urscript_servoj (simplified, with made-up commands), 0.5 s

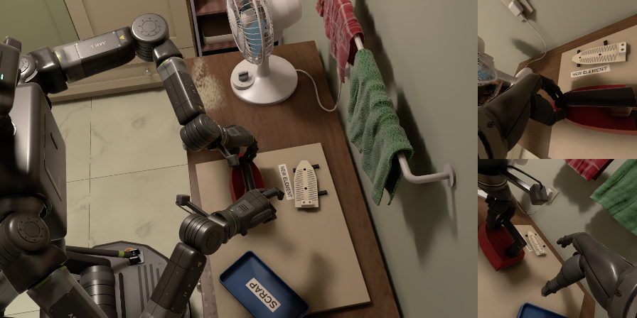R joints 45 50 -37 117 50 -57 20, 524 -166 162, 33 20 -92, 79 47 38, 96, tips 15 -12 123, 24 105 124, 6 106 125, -10 40 66, -22 39 60. L joints 92 18 -101 96 53 -91 111, 518 52 81, 0 0 -100, -88 -48 0, 28, tips 15 -25 125, 24 -68 126, 6 -68 125, -10 -41 60, -22 -40 55. Torso joints 285. Camera 422 -836 1343, 6 58 -82, 98 -19 -6
right: servoj([0.7872, 0.8664, -0.6459, 2.0419, 0.8681, -0.9878, 0.3500])
right: rq_move(0)
right: set_thumb([0.015, -0.012, 0.123])
right: set_index([0.024, 0.105, 0.124])
right: set_middle([0.006, 0.106, 0.125])
right: set_ring([-0.010, 0.040, 0.066])
right: set_little([-0.022, 0.039, 0.060])
left: servoj([1.6048, 0.3078, -1.7641, 1.6836, 0.9240, -1.5967, 1.9304])
left: rq_move(181)
left: set_thumb([0.015, -0.025, 0.125])
left: set_index([0.024, -0.068, 0.126])
left: set_middle([0.006, -0.068, 0.125])
left: set_ring([-0.010, -0.041, 0.060])
left: set_little([-0.022, -0.040, 0.055])
set_torso([0.285])

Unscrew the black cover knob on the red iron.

right: servoj([0.7869, 0.8673, -0.6457, 2.0402, 0.8700, -0.9867, 0.3482])
right: set_index([0.023, 0.106, 0.124])
right: set_ring([-0.010, 0.040, 0.067])
right: set_little([-0.021, 0.039, 0.059])
left: servoj([1.6614, 0.5795, -1.8418, 1.7706, 1.0670, -0.8351, 0.8644])
left: rq_move(195)
left: set_thumb([0.015, -0.029, 0.125])
left: set_index([0.024, -0.065, 0.126])
left: set_middle([0.006, -0.066, 0.125])
left: set_ring([-0.010, -0.040, 0.066])
left: set_little([-0.021, -0.039, 0.059])
